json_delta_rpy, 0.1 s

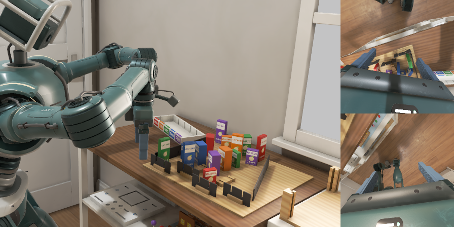R 364 -202 243, 0 0 -100, 0 -100 0, 110. L 405 98 229, 0 0 -100, 0 100 0, 110. Base. Camera 254 -1210 647, 17 94 -29, 98 -17 4

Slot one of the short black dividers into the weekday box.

{"base": {"forward": 1.5, "left": 14.8, "turn_left": -3.5}}
